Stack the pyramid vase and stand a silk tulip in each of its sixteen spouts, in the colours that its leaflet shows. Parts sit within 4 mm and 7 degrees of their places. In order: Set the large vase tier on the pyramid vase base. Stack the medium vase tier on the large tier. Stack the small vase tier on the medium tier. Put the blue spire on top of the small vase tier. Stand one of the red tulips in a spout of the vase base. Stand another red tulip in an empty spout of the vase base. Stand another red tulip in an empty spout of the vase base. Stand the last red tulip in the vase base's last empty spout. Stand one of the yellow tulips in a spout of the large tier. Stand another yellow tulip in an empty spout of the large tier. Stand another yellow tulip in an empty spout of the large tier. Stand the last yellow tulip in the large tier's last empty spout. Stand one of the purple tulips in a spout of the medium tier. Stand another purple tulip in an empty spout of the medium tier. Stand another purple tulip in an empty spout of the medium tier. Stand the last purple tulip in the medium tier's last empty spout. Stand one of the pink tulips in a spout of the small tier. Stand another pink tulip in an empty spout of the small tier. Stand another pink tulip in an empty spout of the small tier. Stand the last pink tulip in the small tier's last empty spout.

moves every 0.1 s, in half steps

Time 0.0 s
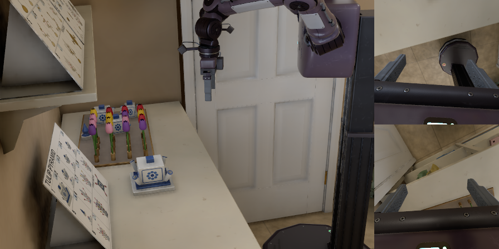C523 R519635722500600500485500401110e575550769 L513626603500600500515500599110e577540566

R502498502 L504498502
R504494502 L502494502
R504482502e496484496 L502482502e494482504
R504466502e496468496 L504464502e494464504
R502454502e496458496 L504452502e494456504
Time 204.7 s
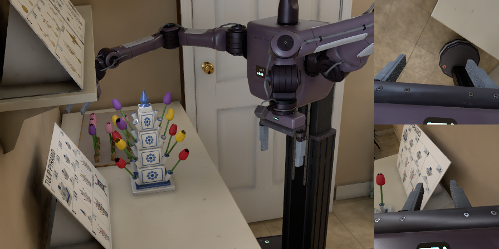C523 R393644622478544413403495522047e479600717 L556641515500600500440500580110e627556533

hold
hold
hold
R506506508
R506520512
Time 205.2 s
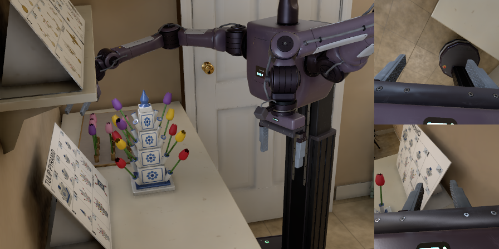C523 R393645621478544413403495522047e479600717 L555641514500600500440500580110e627556533

R505532524500498498500
R501536536502494496500
R494540558508486496500
R492540574516480498500
R495534586520476497500
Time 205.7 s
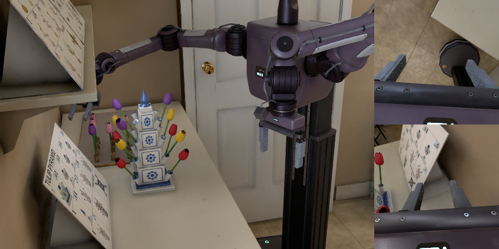C523 R392656634488550414401497513047e478601715 L555641514500600500440500580110e627556533

R501528592522474497500
R511520582522474497500
R522518565520478497500
R530520549516482500500
R531520537514484500500
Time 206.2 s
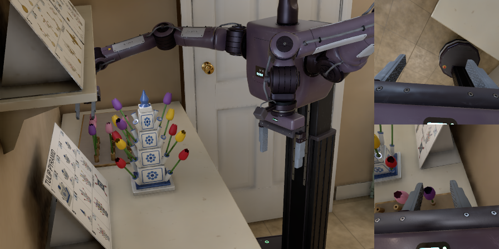C523 R395663655506565424400499490047e474597706 L555641514500600500440500580110e627556533

R525514521510490500500
R516508508506494500500
hold
hold
R504498500
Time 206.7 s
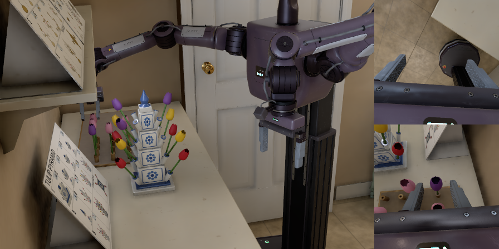C523 R398666658511568428401500485047e474596706 L555641514500600500440500580110e627556533

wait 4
R506496500
hold
hold
hold
R506504500
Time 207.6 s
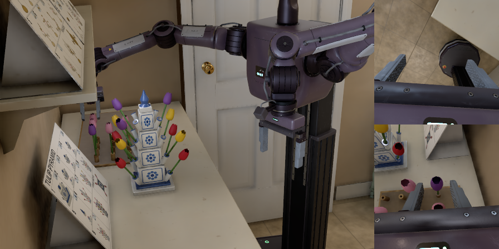C523 R398666658511568428401500485047e475595706 L555641514500600500440500580110e627556533

R506512500
R508524492
R507532482
R509538476
R507538476500502500479
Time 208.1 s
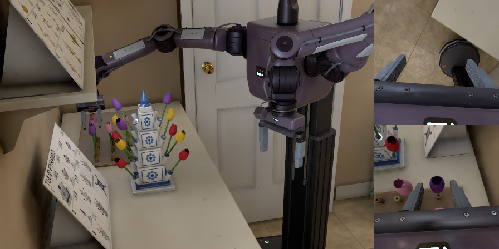C523 R399675654511568428401500485047e474599705 L555641514500600500440500580110e627556533

R507526482
R506512490
hold
R504498500
hold
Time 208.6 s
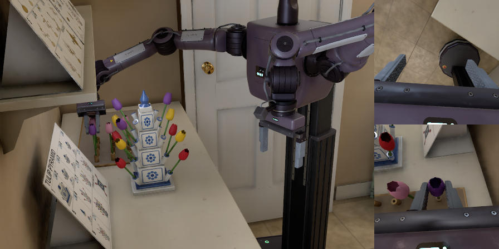C523 R399678652511568428401500486029e474602704 L555641514500600500440500580110e627556533

hold
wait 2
R504482500
R504464500
R504448500
R504440498500500502500
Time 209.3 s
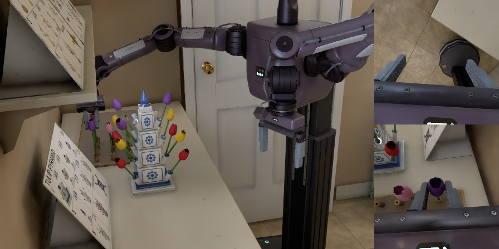C523 R399672652510568428401500486029e474598706 L555641514500600500440500580110e627556533

R510448492504502510500
R515460484509504518500
R525458479513506526500e526482559
R533450477515506534500e536496567
R547436483519506537500
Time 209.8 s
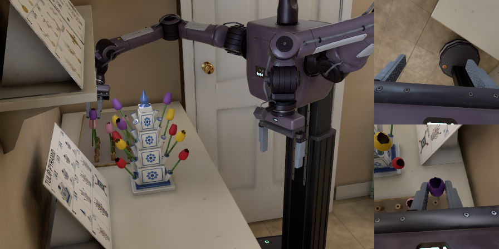C523 R404659647493575434402481489029e482591721 L555641514500600500440500580110e627556533

R558426486521508539500
R570414492521508539500
R580406496521508535500
R586404497519508531500
R588408495517506527500
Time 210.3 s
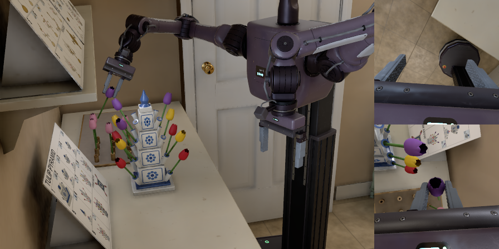C523 R423635645460577451414450490029e495596737 L555641514500600500440500580110e627556533

R590414493515506522500
R588422489512506516500
R566446488508504510500
R544468489504502504500
R534478489502500502500
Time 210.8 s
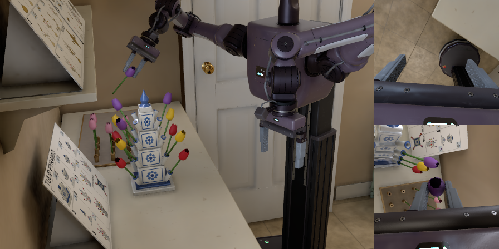C523 R442617643447575460422439489029e494593737 L556641514500600500440500580110e627556533

R532478491502500502500e498466490
R538476489502502502500e504452494
R546468487502502504500e508442492
R561466476e506434484
R577462462e503422474
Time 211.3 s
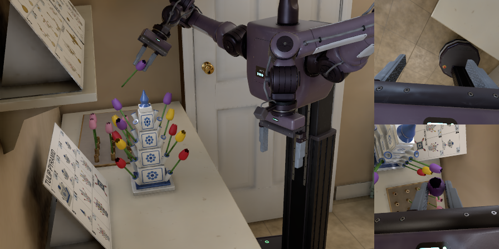C523 R454610639445574462424437488029e495580734 L555641514500600500440500580110e627556533

R588464443496500496500e503414458
R598470427494500492500
R599484413492500490500
R595500401492498488500e505410418
R587518395492498488500e503420406
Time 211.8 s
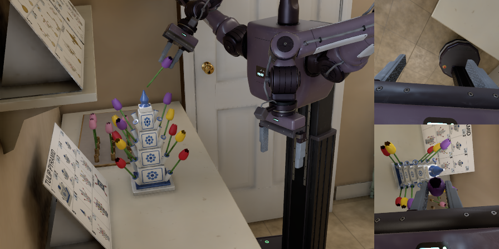C523 R479605618449575459420441492029e497555718 L555641514500600500440500580110e627556533

R575532394490498488500e497440394
R559548398490498488500e489462394
R543560409490498488500e485480396
R528564429492498490500e481496415
R511560454494498494500 L500498504
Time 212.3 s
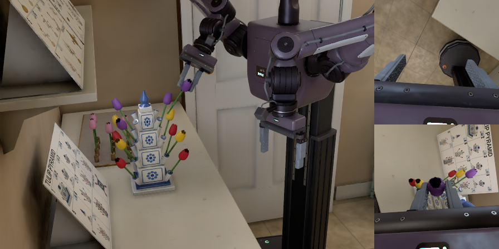C523 R493619592456577453414449495029e495544690 L556641514500600500440500580110e627556533

R499554476494498496500
R490550490
R490538500
R492522504
R496508504
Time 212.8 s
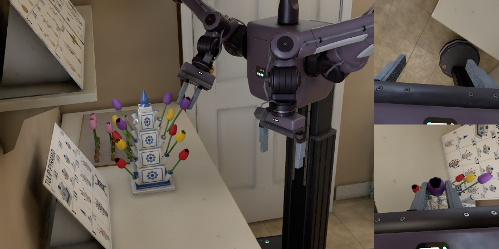C523 R491630589458576451414450496029e491548684 L555641514500600500440500580110e627556533

hold
hold
hold
hold
R498500504
R496500506
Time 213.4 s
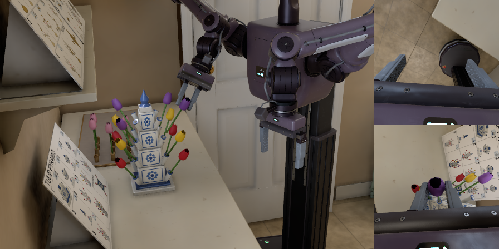C523 R490631589458576451414450496029e490549684 L556641514500600500440500580110e627556533

R498500506
hold
hold
R496508504502502500500
R492516506504502500500
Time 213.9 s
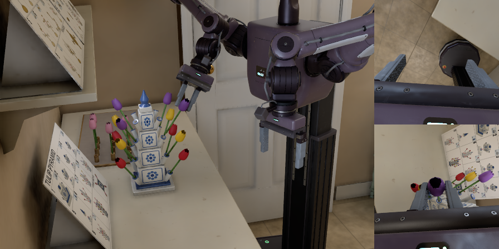C523 R490632589458577452413450496029e490549684 L556641514500600500440500580110e627556533

R488522508
R486528510
R484530514e490512502
R486526514e492510502
R488524512
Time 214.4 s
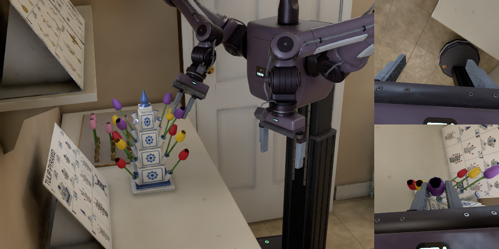C523 R486640592458577453413450496029e487552684 L555641514500600500440500580110e627556533

R488524510
R490518508
R494510506
hold
hold
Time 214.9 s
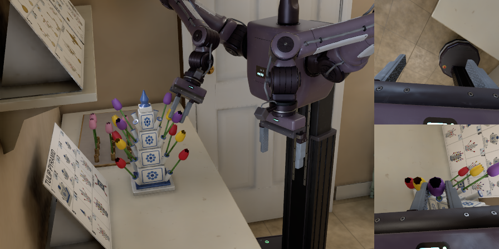C523 R484643593458577453414450496029e485555685 L556641514500600500440500580110e627556533

R500502506500500500518
R500502504
hold
hold
hold
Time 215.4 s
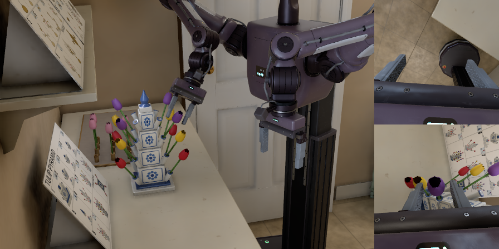C523 R483644593458577453413450496047e485555685 L555641514500600500440500580110e627556533

hold
R504494504
R508486510
R515474518
R519464525
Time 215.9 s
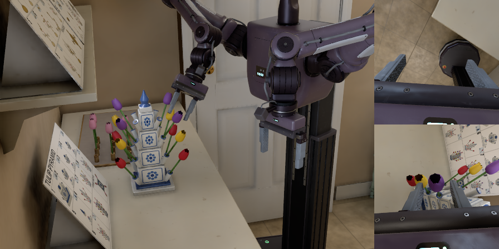C523 R486640595458577453413450496047e486554687 L555641514500600500440500580110e627556533

R519454527
R505448518
R482444507
R458432499498502500500e511500540
R442426500e509504542
